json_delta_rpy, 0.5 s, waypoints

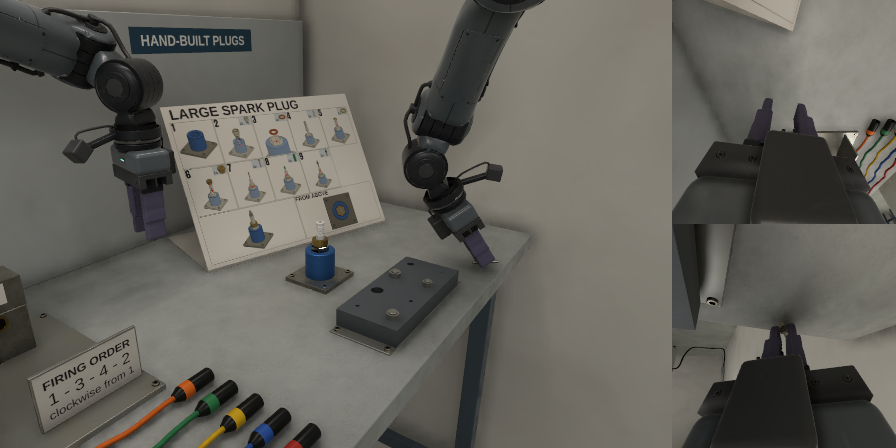R 424 -515 25, -6 -57 -82, 99 -10 0, 11. L 441 40 112, 0 0 -100, -85 -52 0, 33. Base. Camera -300 -93 387, 91 -19 -36, -20 -98 1

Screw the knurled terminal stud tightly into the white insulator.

{"right": {"position": {"x": 3.3, "y": 97.9, "z": 49.3}, "rotation": {"roll": 31.8, "pitch": -5.1, "yaw": -4.7}, "grip": 0.08}, "left": {"position": {"x": 0.0, "y": -0.3, "z": 0.0}}, "base": {"forward": -0.2, "left": 0.1, "turn_left": 0.0}}
